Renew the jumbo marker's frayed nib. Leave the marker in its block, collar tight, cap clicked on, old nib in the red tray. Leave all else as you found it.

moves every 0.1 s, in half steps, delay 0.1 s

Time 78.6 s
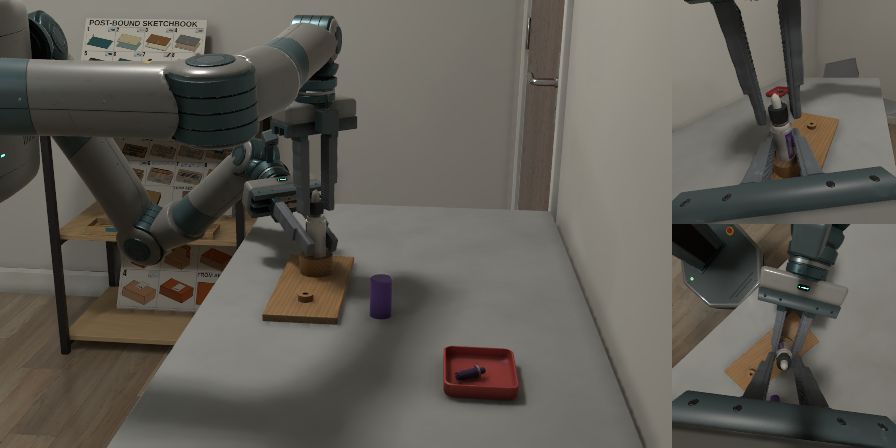C519 R493611591500600500577500564035e464552512 L496624586545534418412500452030e407649679

R498498500500364500500
R498500498500364500500
R498500498498362500500
R498498500498364500500
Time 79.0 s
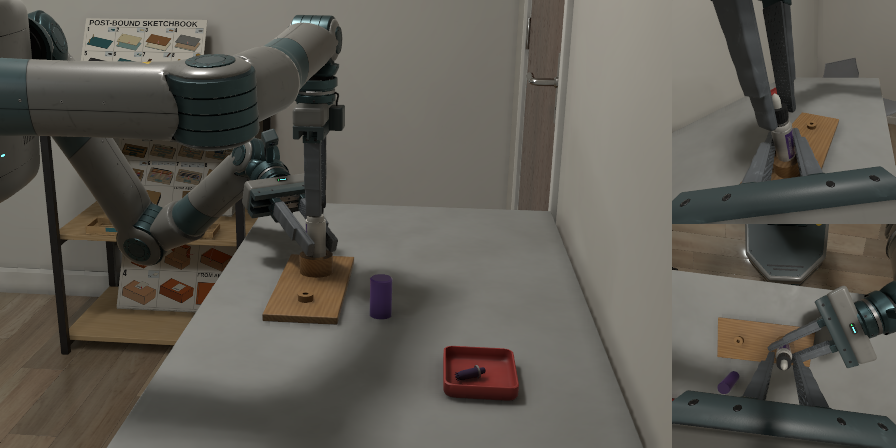C519 R493611591500600500505500600035e464552512 L496624586545534418412500452030e407649679

R498498500500364500500
R498498500500364500500
R498498498500370500465
R498498500500412500500
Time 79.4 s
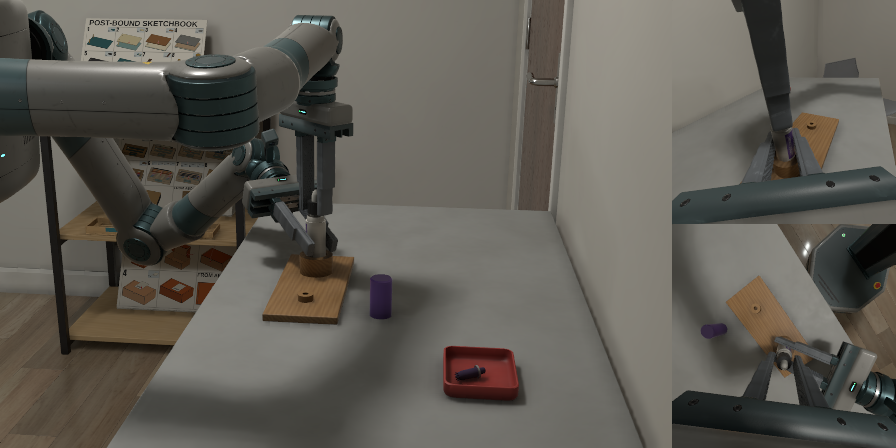C519 R493611591500600500430500571035e464552512 L496624586545534418412500452030e407649679

R498498500500466500500
R498498500500536500500
R498498500500590500500
R498498500500622500500
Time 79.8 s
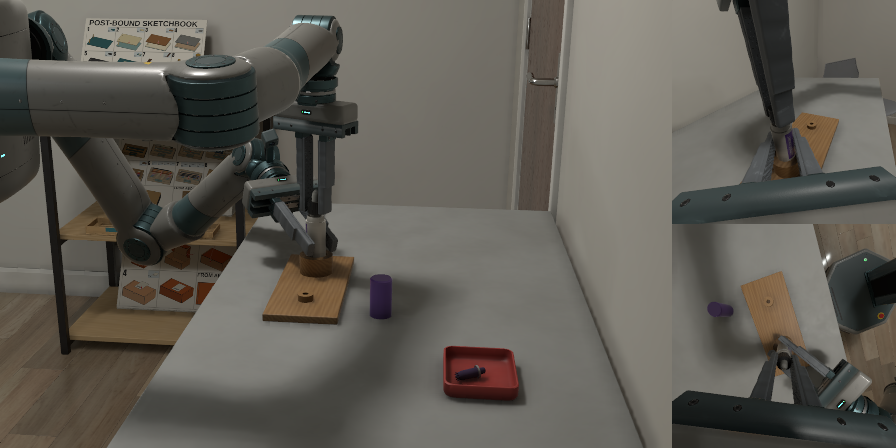C519 R493611591500600500421500561024e464552512 L496624586545534418412500452030e407649679

R498500500500632500500
R498500500500634500500
R498500500500636500500
R498498500500636500500
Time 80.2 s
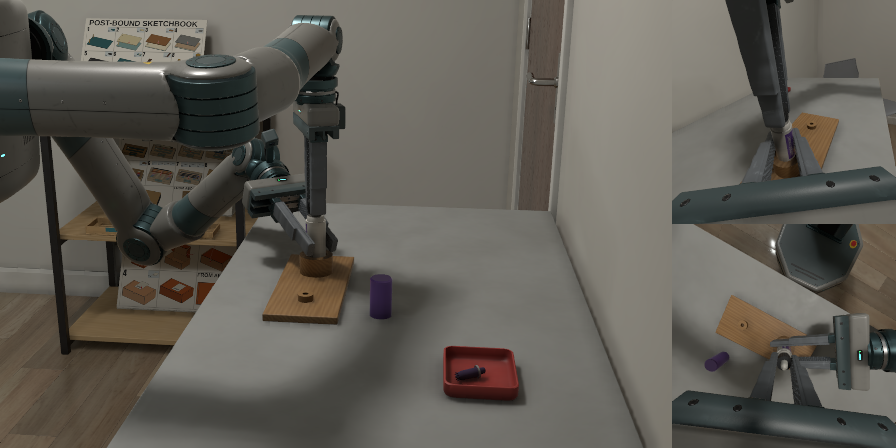C519 R493611591500600500488500599024e464552512 L496624586545534418412500452030e407649679

R498498500502636500500
R498498500502636500500
R498498500502636500500
R498498500500636500500
